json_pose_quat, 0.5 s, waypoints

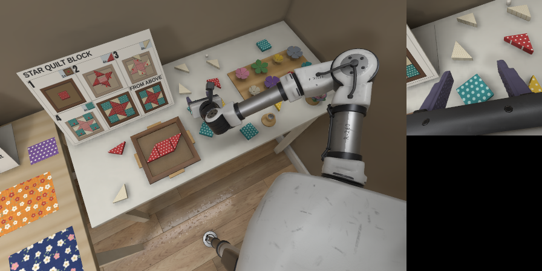R 599 423 73, 64 50 -59, 62 -78 1, 70. Base. Camera 143 273 814, 38 10 -92, 32 -95 3
{"arm": {"position": [0.599, 0.423, 0.073], "rotation": [0.147, -0.840, -0.296, -0.431], "gripper": 0.070}, "base": [0.000, 0.000, 0.000]}

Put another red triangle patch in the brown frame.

{"arm": {"position": [0.738, 0.400, 0.058], "rotation": [0.125, -0.855, -0.254, -0.435]}}
